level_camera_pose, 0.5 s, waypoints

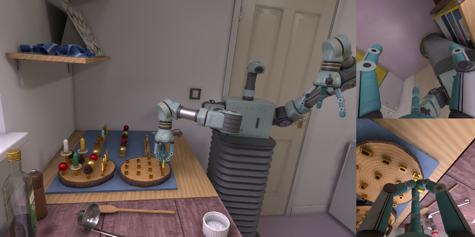R -32 457 915, 1 99 -12, 16 -12 -98, 2, tips 0 -8 146, 8 5 146, -8 4 146. L 587 150 859, 0 100 0, -100 0 1, 142, tips 0 82 147, 71 -41 147, -71 -41 147. Base. Camera 568, 2 27 96, 100 -8 0
R492614479501599488516488402002t500500500i500500500m500500500 L647538465500600500400500501142t500500500i500500500m500500500 B500500500

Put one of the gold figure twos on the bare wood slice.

R492616479501599488516488402013t500518489i476489483m523488483
